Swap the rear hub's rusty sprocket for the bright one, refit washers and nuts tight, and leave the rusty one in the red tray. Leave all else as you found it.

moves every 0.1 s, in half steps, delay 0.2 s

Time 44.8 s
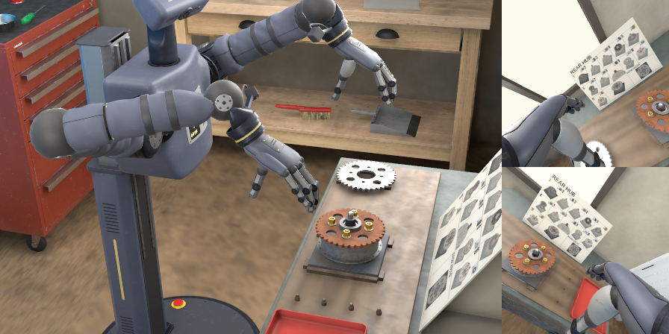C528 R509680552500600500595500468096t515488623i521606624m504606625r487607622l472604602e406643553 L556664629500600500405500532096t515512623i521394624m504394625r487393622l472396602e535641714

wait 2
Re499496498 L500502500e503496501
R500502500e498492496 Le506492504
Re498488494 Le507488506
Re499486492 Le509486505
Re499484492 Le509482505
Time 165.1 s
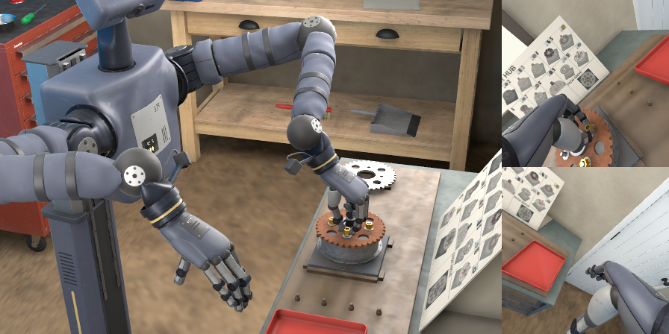C528 R478679484500600500591500458096t515488623i521606624m504606625r487607622l472604602e375632492 L543713575499600499404499527000t515464624i516441625m507457571r490460563l479461557e532638657

L500498500502392499500m500500497r500500497l501499498
L502498499502392499500m500500497r500500497l500500498e477524414
L502498499500396500500
L500496500500410500500t501486495m500500497r500499497l500500498
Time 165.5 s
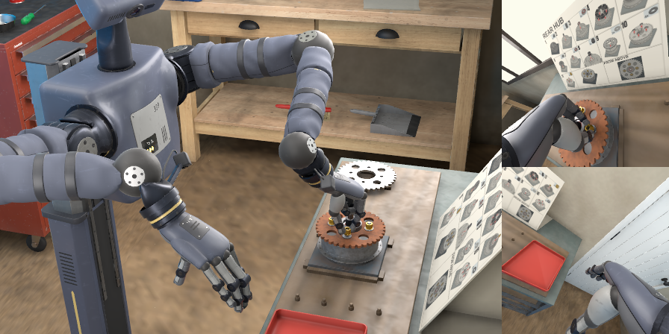C528 R478680484500600500591500458096t515488623i521606624m504606625r487607622l472604602e375632492 L543713575500600500419500441001t515465624i516442625m507456567r490460559l479460554e528642638

L500498500501432502500e481510456
L500500500501462502500m500500497l500499498
L500498500
Lt502486495m500499498r499499499l500499499
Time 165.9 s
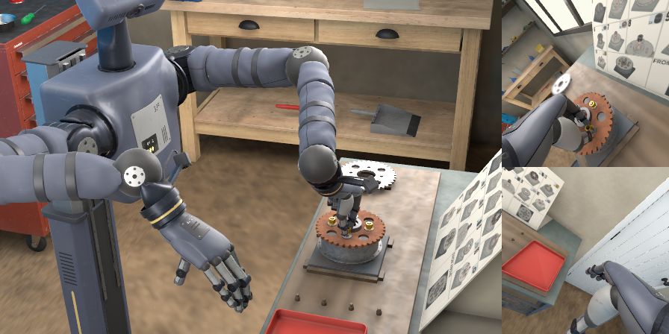C528 R478680484500600500591500458096t515488623i521606624m504606625r487607622l472604602e375632492 L543713575500600500450500413000t515464624i516442625m507456565r490459557l479460552e525645629

L500500500500500500500
L500500500
L500498500r500498499
L500492500
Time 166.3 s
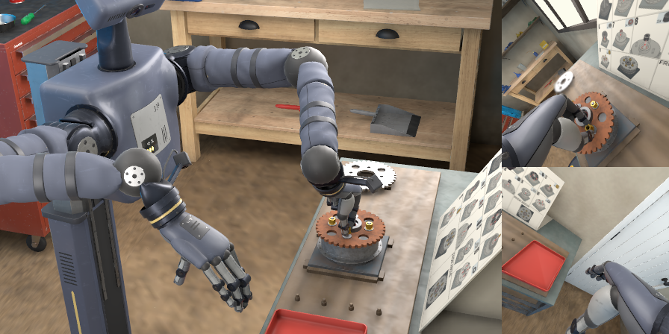C528 R478680484500600500591500458096t515488623i521606624m504606625r487607622l472604602e375632492 L543713575500600500451500413001t516464624i516442625m507455563r490458556l478459551e525645629

L500484500500502500500
L501476502500504500500
L504466509500514500500
L507462521500526500500
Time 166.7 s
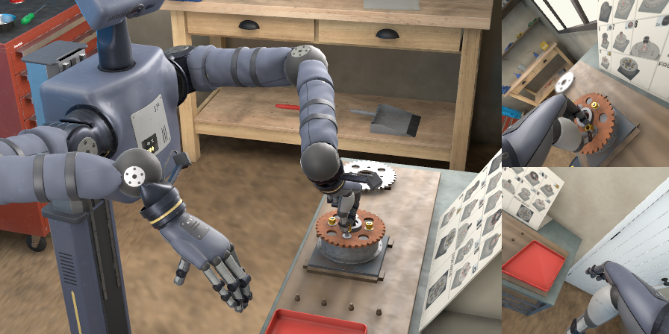C528 R478680484500600500591500458096t515488623i521606624m504606625r487607622l472604602e375632492 L543709575500600500450500414001t516464624i516442625m507455563r490457556l478459551e525643630

L514470544500540500500e519460566
L523484569501552502500e525460596
L532492586501568502500e528470627
L533498594498580501500e522478654
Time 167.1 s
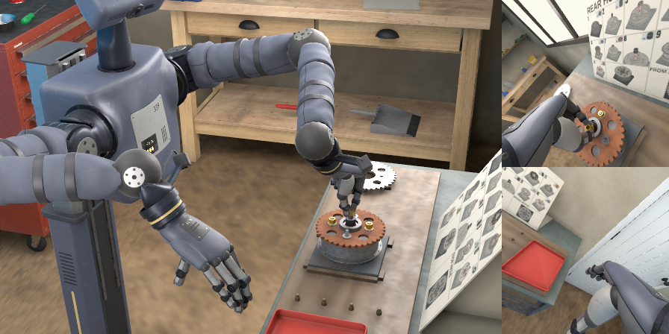C528 R478680484500600500591500458096t515488623i521606624m504606625r487607622l472604602e375632492 L547703586500600500423500436001t516464624i516442625m507455563r490457556l478459551e529635644

L532504595498586501500e509490665
L530512592500588500500e495506667
L526532582500588500500e483526659
L521552571500586500500e474540644
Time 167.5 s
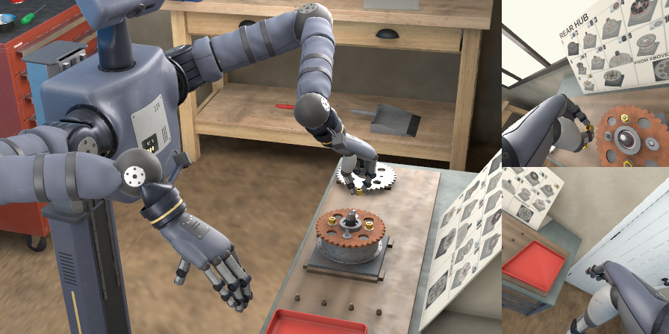C528 R478680485500600500591500458096t515488623i521606624m504606625r487607622l472604602e375633492 L554705606500600500400500496001t516464624i516442625m507455563r490457556l478459551e531633678

L518574558500584500500
L515588546500580500500
L511588530500566500500
R499500498 L508580518498550501500e490548533
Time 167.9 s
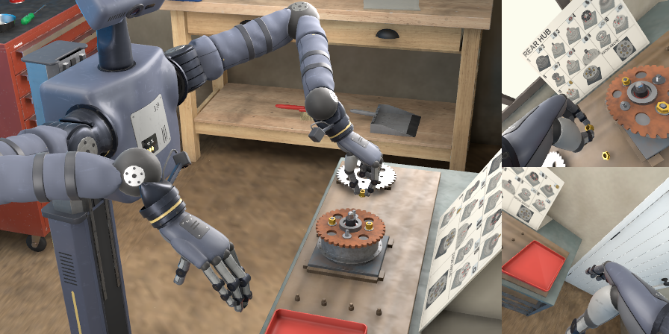C528 R478679485500600500591500458096t515488623i521606624m504606625r487607622l472604602e375632492 L557721618500600501416499554001t516464624i516442625m507455563r490457556l478459551e525644704

L506560508498530501500e496540517
R500500500 L503540503500512500500e500524506
L500522500500504500500e503510497
L500512500
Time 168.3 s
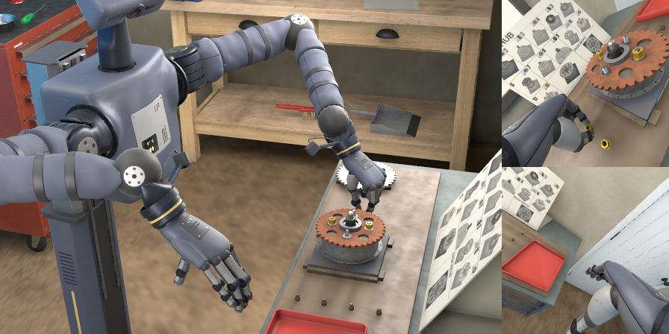C528 R478679485500600500591500458096t515488623i521606624m504606625r487607622l472604602e375632492 L558733619500600500428499570001t516464624i516442625m507455563r490457556l478459551e524651708

L502504499
hold
R499500498
hold
R500500500 Lt501490497i502510497
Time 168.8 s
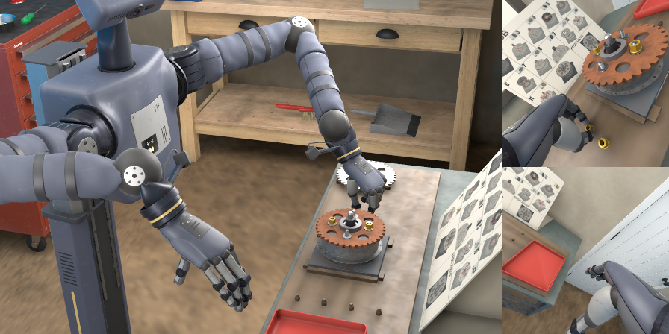C528 R478679485500600500591500458096t515488623i521606624m504606625r487607622l472604602e375633492 L558734619500600500429500570001t516464624i516442625m507455563r490457556l478459551e524652708

Lt500496499i500503499
Lt500501500i500499500
Lt500502500i499498500
Lt500503500i500497500
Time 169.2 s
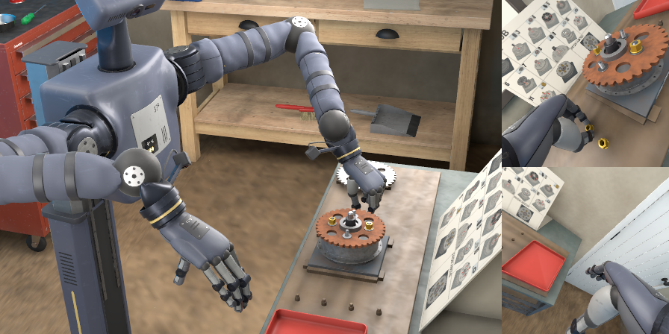C528 R478679484500600500591500458096t515488623i521606624m504606625r487607622l472604602e375633492 L558734619500600500429500570002t516465624i516441625m507455563r490457556l478459551e524652708

L500496500t500503500i499496500
L500490500
L500472500499508498500t500502500m500500502r500501502l500501501
L497454499500518500500i500499500m500503504r500504503l500502505
